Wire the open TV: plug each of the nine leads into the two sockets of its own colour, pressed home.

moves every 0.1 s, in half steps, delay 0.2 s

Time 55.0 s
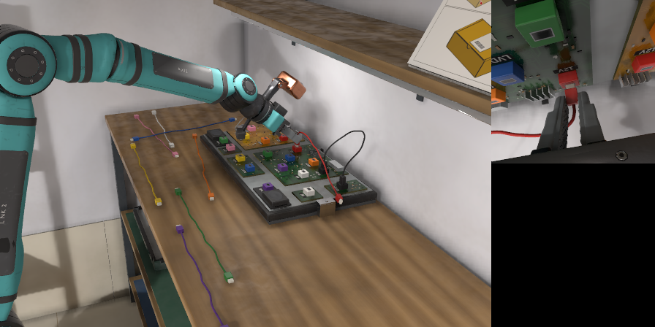C525 R535640590569567527464500593013

R500518500495500512500
R498520498500500498500
R496520498505500486500
R494514498509500476500
R494512498509500476500
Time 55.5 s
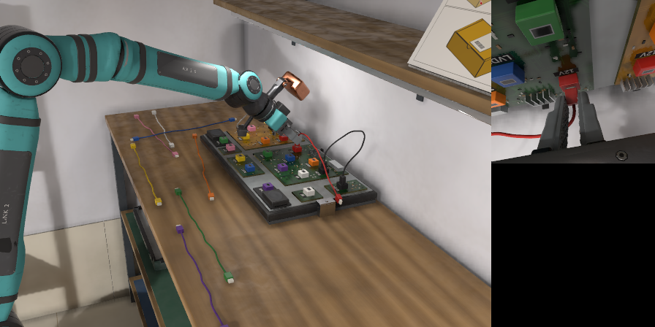C525 R535641590566570525464500593013

R496510498502500494500
R498506500495500512500
R498506500493500518500
R498506500495500514500
hold
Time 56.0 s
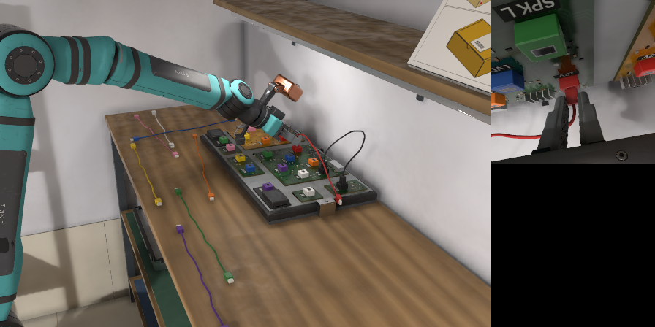C525 R535641590572564528464500593013

hold
hold
hold
R498502500498500502517
R498498500
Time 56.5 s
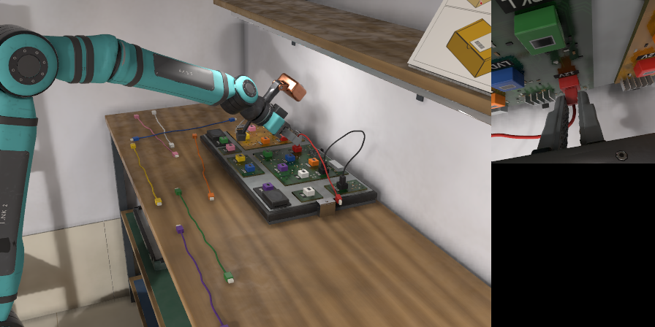C525 R535641590570567527464500593013

R500494500500500502500
R496488498
R486470491502498498500
R477450479502496496500
R471436446496490496500
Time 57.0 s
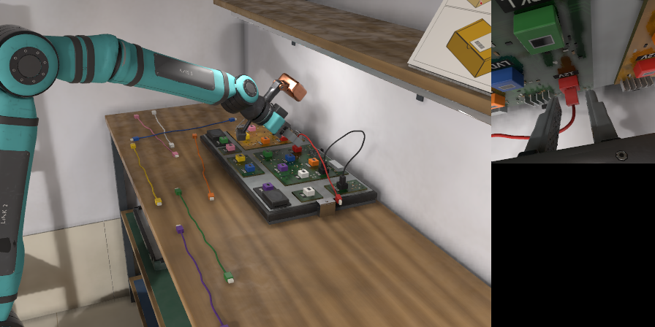C525 R534640590569567527464500593030

R469436410486482499500
R468454376476474503500
R465472356468468504500
R460488348462462506500
R454498347459458510500
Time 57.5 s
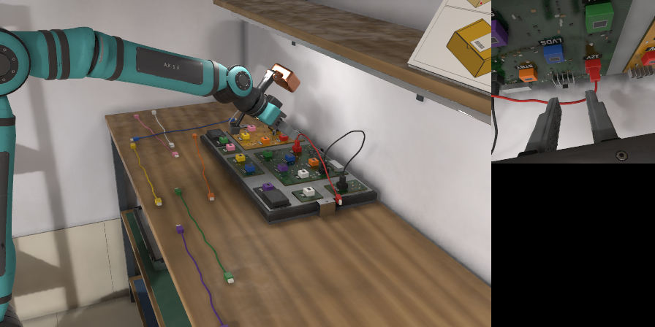C525 R529631573566570528453509588030

R450504349459454512500
R450508351463450516500
R452510349467448518500
R458512350471446523500
R472512348477446525500
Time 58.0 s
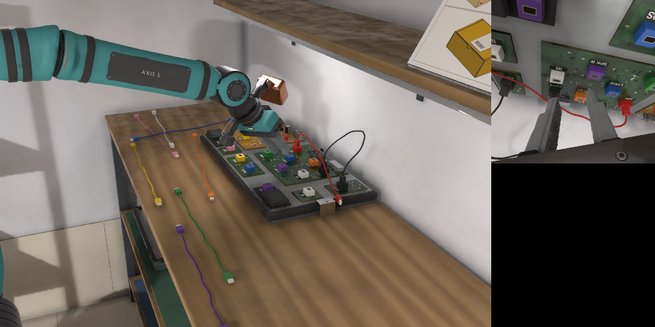C525 R520632544551582527428524565030

R492514351483446527500
R531512367491444528500
R570510391499442526500
R604508423505440524500
R625506452511440523500
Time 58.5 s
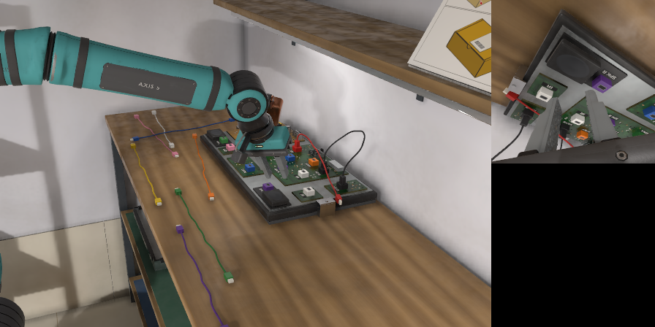C525 R520634517525591532406515531030

R631504477513442519500
R629502493515446515500
R616504502516454509500
R602506507514462507500
R577514514512472505500
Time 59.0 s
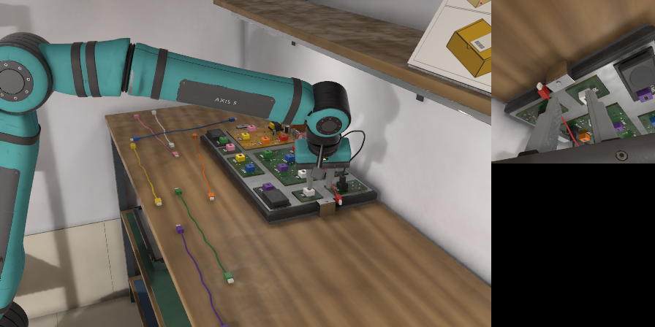C525 R547636511498589546400502492030

R553520517508480504500
R529518516
hold
hold
hold
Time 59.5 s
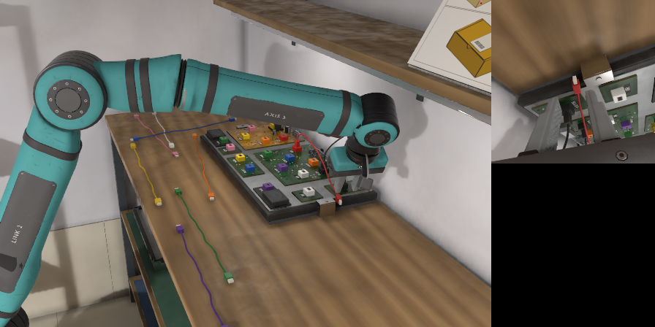C525 R556639513490587549402500481030

hold
R489500511486502497500
R481504523470502494500
R478508529458504492500
R481514525456504492500
R489524519466502492500
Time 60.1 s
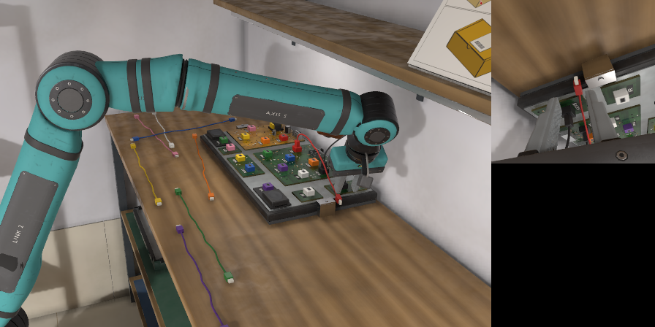C525 R555640516492591542402500481030

R491532514
R495532510
R496526508
R496516506
hold
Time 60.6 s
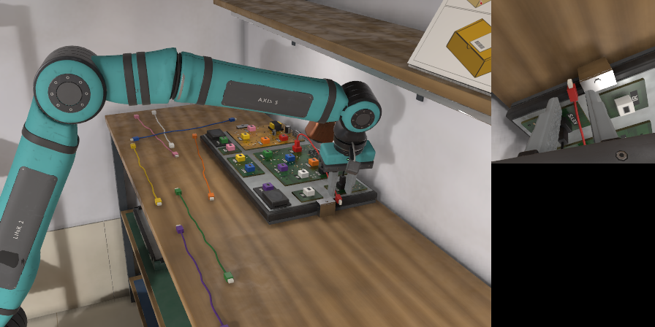C525 R553645519495597525402500482030

hold
hold
R498496500500500500470
hold
hold
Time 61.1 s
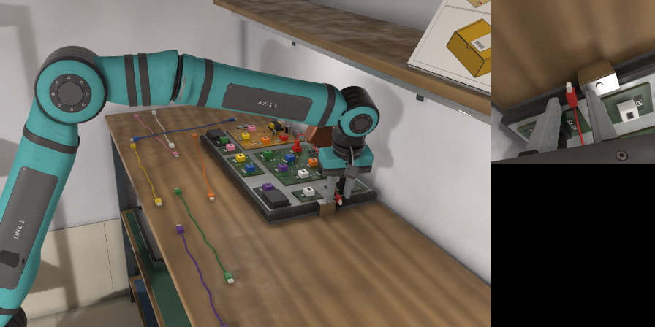C525 R553647520496597525402500482028

hold
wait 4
R486476501500504498500
R472456501500512498500
R442450503500524500500
R416456506500538504500
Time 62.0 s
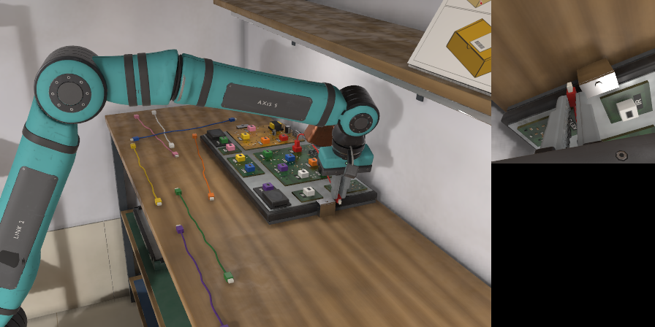C525 R551644520497597525401500486009

R396472507498552508500
R385480510498562508500
R381488516500570506500
R379490522500576504500
R380494526502580502500
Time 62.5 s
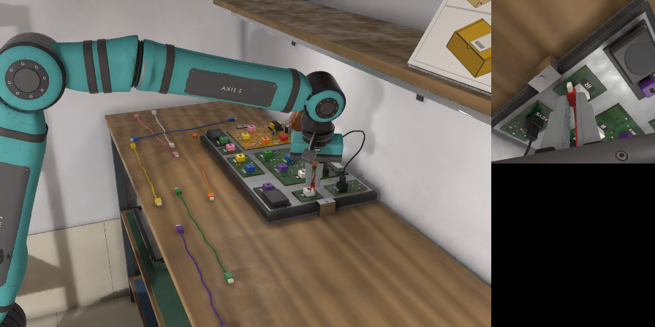C525 R531639522502597524403496523009

R382494534504582500500
R384496542506582500500
R385498552508580498500
R389500562508580500500
R394500573510580501500
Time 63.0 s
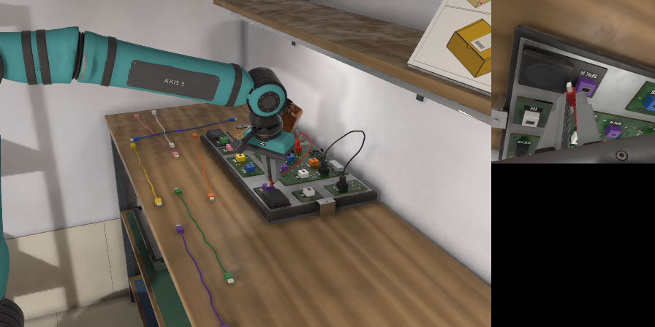C525 R509639530515596522429495571009

R401500585510578505500
R409502597508576506500
R422500610504574508500
R440500621499574510500
R469496627494574508500
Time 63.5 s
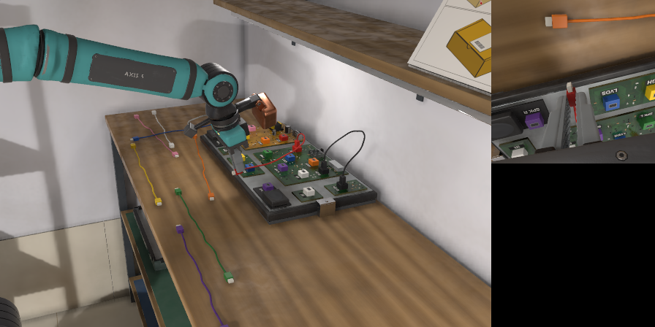C525 R492639545522596517469490595009

R495494626488576507500
R524490619482576503500
R544488608476576499500
R561486597472576495500
R572484588469574488500
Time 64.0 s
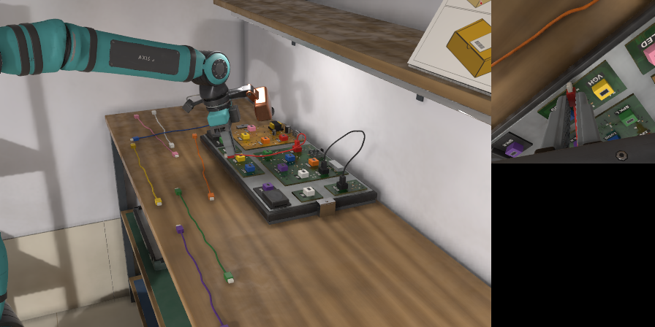C525 R493638571522597495525500597009

R580484580467574482500
R584482574465572478500
R590482573465572472500
R595482569468568468500
R597484567472564464500
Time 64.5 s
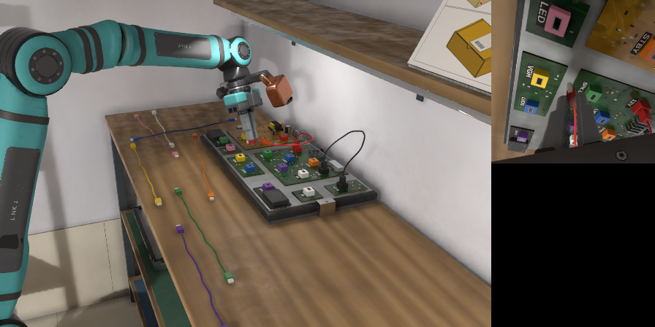C525 R507636586523591465565512575009

R595486565476558463500
R587492561482550465500
R579502552486540469500
R560516537489528477500
R539528522491518487500
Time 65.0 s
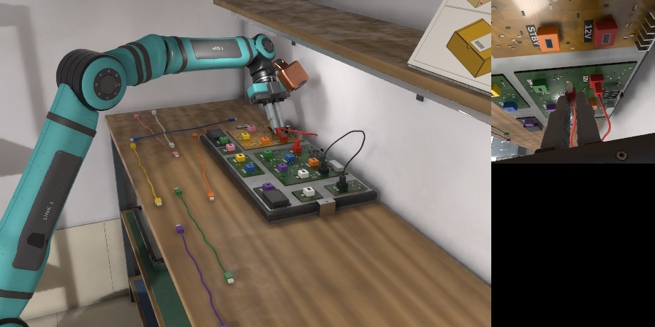C525 R525634599524578443590504543009

R520526509
R510516503
hold
hold
hold
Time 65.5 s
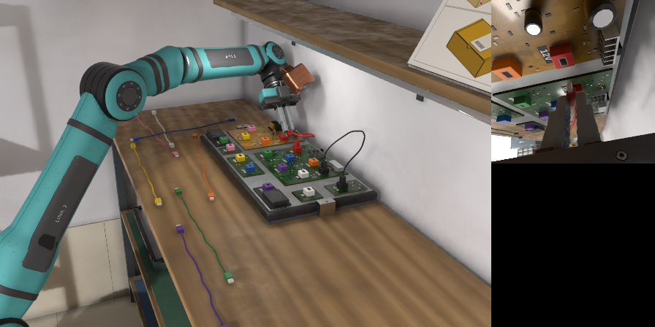C525 R530638602524574437593500536009

hold
hold
hold
hold
R500498496
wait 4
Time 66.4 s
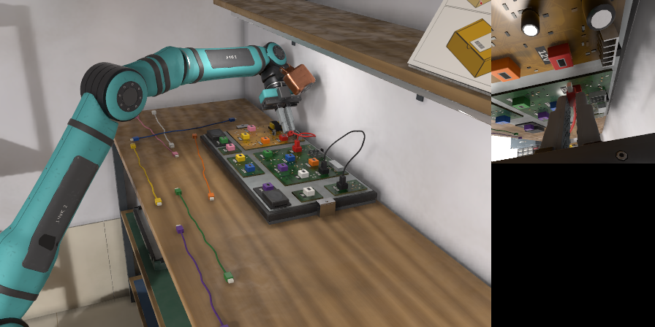C525 R530638602524574438593501536009

R498508500500500498507
R496520500
R496526502
R496522502
R496510508
R491496516
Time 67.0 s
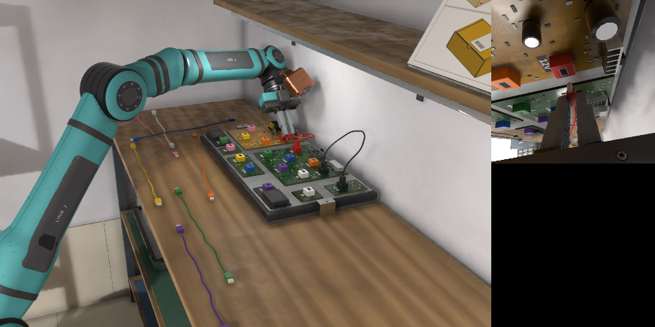C525 R530642602524574437593500536009

R491488520
R489486519
R491488520
R491490520
R493484514
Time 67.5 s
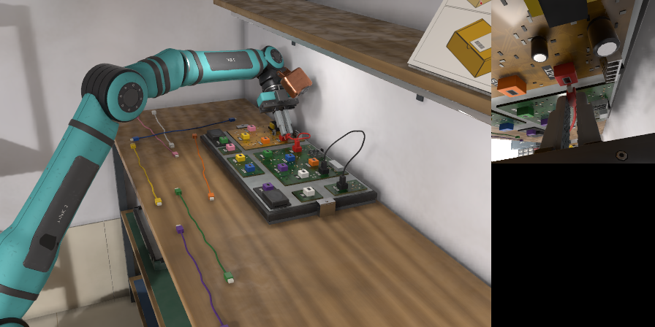C525 R529641606525574437593500536009

R493482512
R491482518
R489486521
R491494520
R493500512
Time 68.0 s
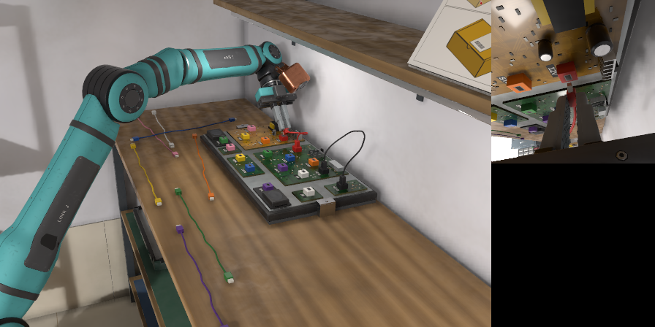C525 R527638609524574438593500536009

R498506504
R498510498
R500510496
R500506494
R500502498
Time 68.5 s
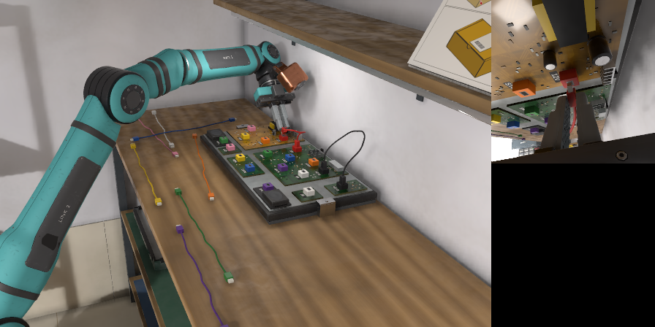C525 R527640610524574437593500536009

R498502500
R498502502
hold
hold
R500504498522500509490
R500508496537500516500
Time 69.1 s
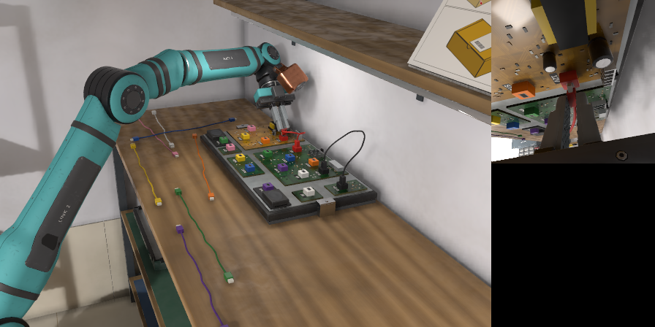C525 R527640610525574437593500536009

R500516494541500516500
R500522496
R498522500502500500500
R496522504480500493500
R496522506468500490500
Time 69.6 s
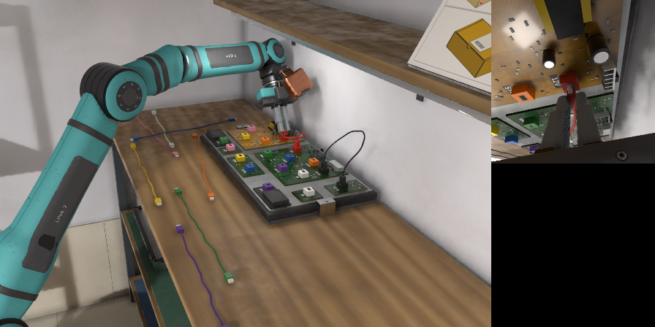C525 R527641609519585452593499536009

R496522506465500488500
R496520506467500488500
R496516506472500491500
R496514504494500500500
R496510502516500507500
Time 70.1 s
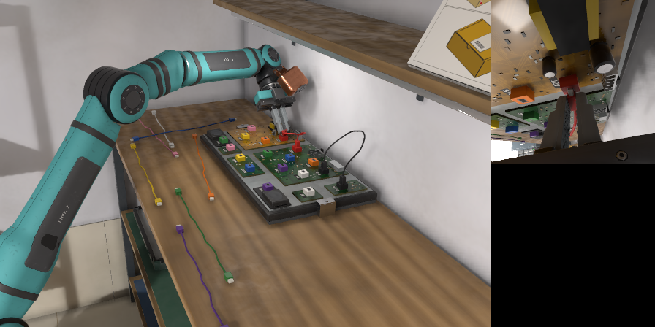C525 R527642610526569433593500536009

R498508500524500509500
hold
hold
hold
hold
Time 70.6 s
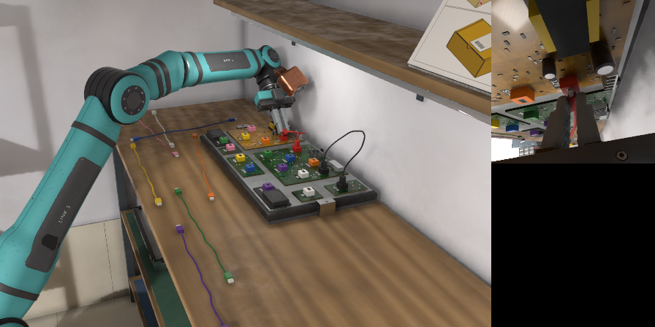C525 R527642610524574437593500536009

hold
R496492500
R498478496502500502500
R501470488494500498500
R505468476484500493500
R510472468477500489500
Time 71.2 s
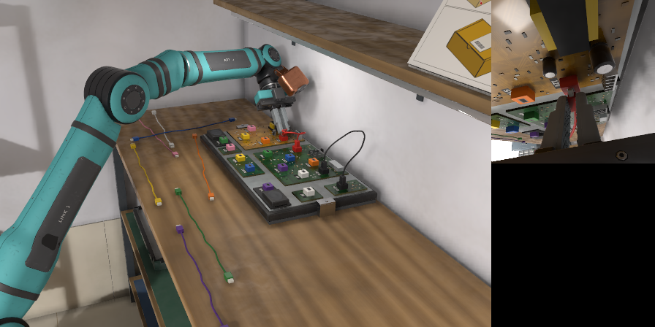C525 R527640610524574437593500536009

R512480467473500489500
R509486474
R505490484486500495500
hold
hold
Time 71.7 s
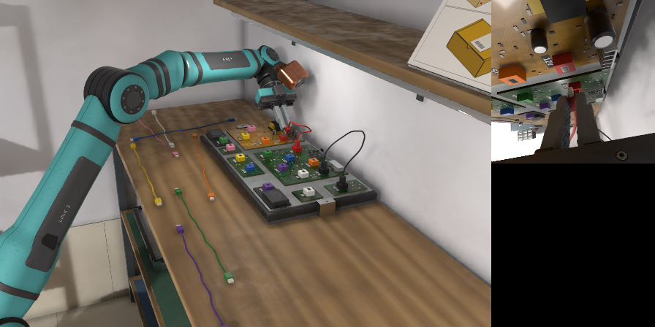C525 R529637605528563428593500536009

hold
hold
R500510496502500500507
R502522496
R502526496
R500522500500500500500
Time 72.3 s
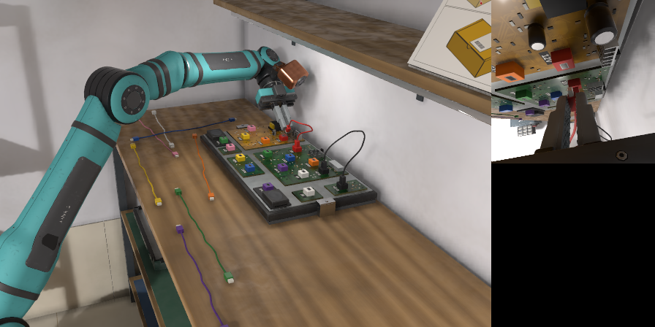C525 R529637605528563427593500536009

R496512508
R491504516
R493498512
R496494504
R498486498
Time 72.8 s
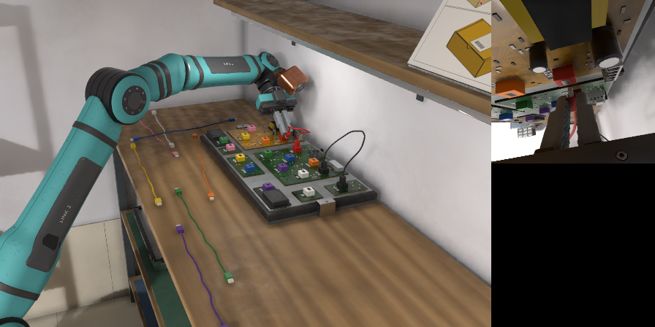C525 R529641606528563428593500536009

R498478498
R495480510
R491486520
R491494520
R493500512
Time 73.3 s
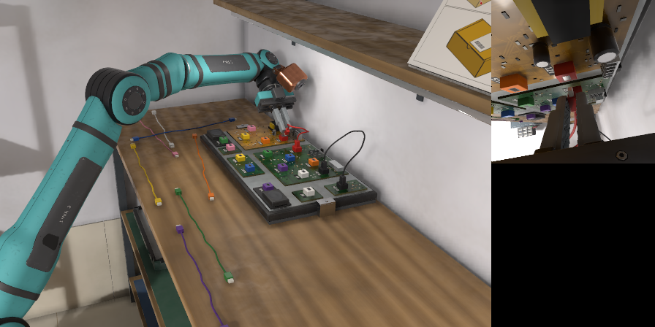C525 R528639607528563428593500536009

R496506504
R498510500
R500510496
R502508494
R500504496
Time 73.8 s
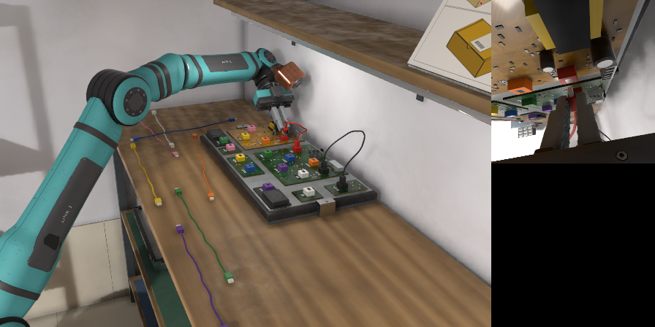C525 R527640609528563428593500536009

R498500500
hold
R498498502
hold
hold
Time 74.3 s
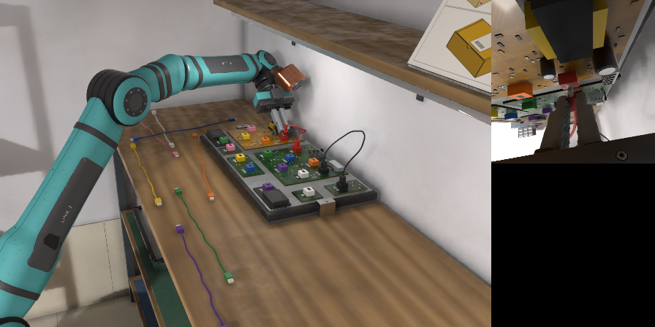C525 R527641609528563428593500536009

hold
R500502496520500507490
R500508494535500514500
R500516494539500516500
R500522496
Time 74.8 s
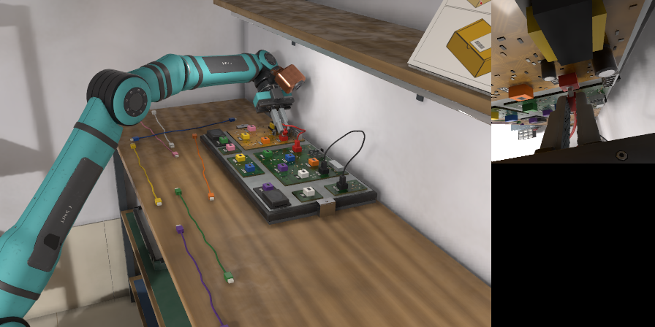C525 R527642609525571434593500536009

R500522498502500500500
R498524500480500493500
R498524502469500488500
R498524502467500488500
R498524502468502490500
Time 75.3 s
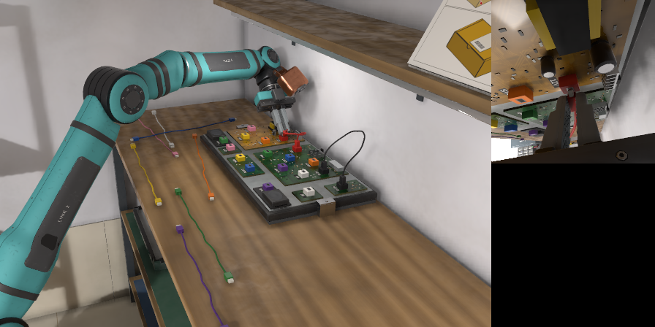C525 R527642609527569433593499537009

R498522502472502491500
R500518498494502500500
R500514496516500507500
R500514496523500511500
hold
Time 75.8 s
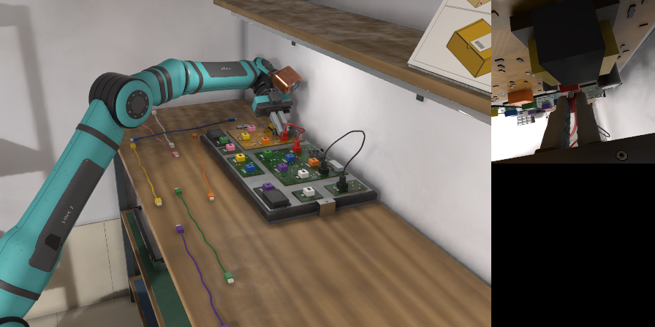C525 R527642610530557424593500536009

hold
R500512496
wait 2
R498512500512500505500
R498510502522500509500
R498512502531500514500
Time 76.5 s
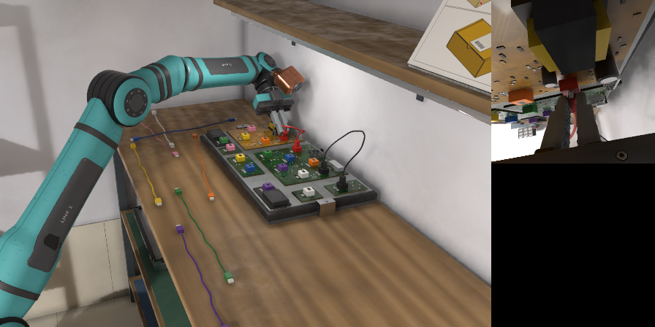C525 R527642610528564429593500536009

R498512502537500516500
R498512502541498516500
R498514502543498516500
R498514502543500518500
R498514502541500518500
